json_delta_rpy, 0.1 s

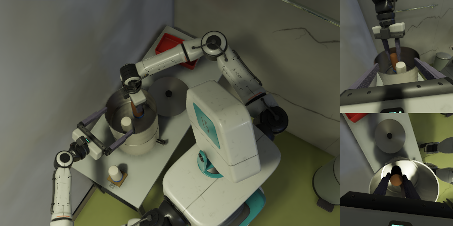R 494 -32 248, 0 0 -100, -97 26 0, 45. L 471 82 300, 8 -94 -34, -100 -9 0, 128. Base. Camera -65 289 1696, 28 -25 -93, -68 -73 -1

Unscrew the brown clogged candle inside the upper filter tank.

{"right": {"grip": 0.27}}
